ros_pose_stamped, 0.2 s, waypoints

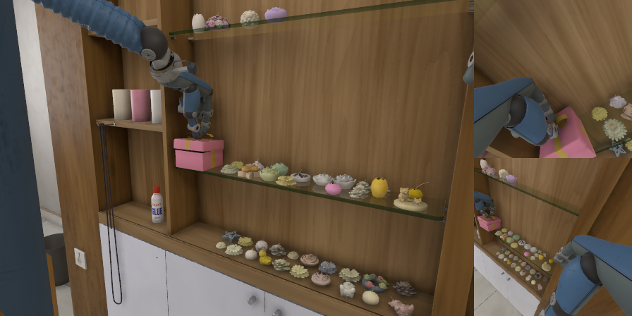R 648 -272 531, -7 25 -97, 97 26 0, 154, tips 26 -17 196, 37 167 198, 7 168 200, -22 168 194. L 883 457 368, 18 11 -98, -97 -14 -20, 0, tips 25 -67 197, 28 -104 200, 11 -72 101, -18 -69 90. Camera 116 -226 509, 80 56 -22, 57 -82 0
right_pose: {position: {x: 0.6483, y: -0.2718, z: 0.5310}, orientation: {x: -0.603, y: -0.787, z: -0.080, w: 0.104}}
right_gripper: {position: 0.1536}
right_thumb: {thumb_x: 0.0264, thumb_y: -0.0174, thumb_z: 0.1963}
right_index: {index_x: 0.0371, index_y: 0.1671, index_z: 0.1985}
right_middle: {middle_x: 0.0070, middle_y: 0.1679, middle_z: 0.1996}
right_ring: {ring_x: -0.0220, ring_y: 0.1685, ring_z: 0.1937}
left_pose: {position: {x: 0.8829, y: 0.4566, z: 0.3682}, orientation: {x: -0.753, y: 0.649, z: -0.035, w: 0.102}}
left_gripper: {position: 0.0000}
left_thumb: {thumb_x: 0.0253, thumb_y: -0.0673, thumb_z: 0.1965}
left_index: {index_x: 0.0281, index_y: -0.1044, index_z: 0.2000}
left_middle: {middle_x: 0.0111, middle_y: -0.0722, middle_z: 0.1008}
left_ring: {ring_x: -0.0185, ring_y: -0.0688, ring_z: 0.0904}

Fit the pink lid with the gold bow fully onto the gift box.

right_pose: {position: {x: 0.6482, y: -0.2717, z: 0.5310}, orientation: {x: -0.604, y: -0.786, z: -0.080, w: 0.103}}
right_thumb: {thumb_x: 0.0263, thumb_y: -0.0173, thumb_z: 0.1964}
right_index: {index_x: 0.0371, index_y: 0.1670, index_z: 0.1985}
right_ring: {ring_x: -0.0221, ring_y: 0.1684, ring_z: 0.1937}
left_pose: {position: {x: 0.8800, y: 0.4562, z: 0.3683}, orientation: {x: -0.753, y: 0.648, z: -0.043, w: 0.108}}
left_gripper: {position: 0.0003}
left_thumb: {thumb_x: 0.0263, thumb_y: -0.0748, thumb_z: 0.1939}
left_index: {index_x: 0.0289, index_y: -0.0978, index_z: 0.1986}
left_middle: {middle_x: 0.0111, middle_y: -0.0723, middle_z: 0.1008}
left_ring: {ring_x: -0.0184, ring_y: -0.0689, ring_z: 0.0904}
